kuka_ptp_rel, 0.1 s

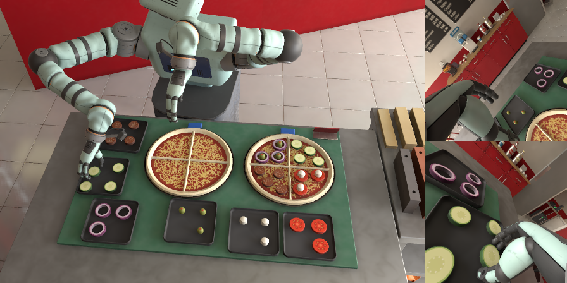R joints 103 67 -85 114 86 -97 127, 589 -196 30, 0 0 -100, 93 -37 0, 46, tips 13 10 105, 18 69 105, 4 68 105. L joints 146 62 -83 97 130 -108 103, 539 92 329, 0 0 -100, -100 -3 0, 67, tips 13 1 105, 18 -78 106, 4 -80 105. Torso joints 113. Base. Camera 1321 387 1140, -64 -16 -75, -23 97 -1

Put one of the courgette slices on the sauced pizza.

R: GRIP(37.6)
R: SET_thumb({thumb_x 0.0, thumb_y -8.8, thumb_z 0.1})
R: SET_index({index_x 0.0, index_y 7.2, index_z 0.3})
R: SET_middle({middle_x 0.0, middle_y 7.5, middle_z 0.1})
L: PTP_REL {A1 -1.04, A2 2.14, A3 -0.80, A4 1.80, A5 -1.40, A6 0.44, A7 1.14}
L: GRIP(60.7)
L: SET_thumb({thumb_x 0.0, thumb_y -3.2, thumb_z 0.2})
L: SET_index({index_x 0.0, index_y 4.6, index_z 0.1})
L: SET_middle({middle_x 0.0, middle_y 4.1, middle_z 0.0})
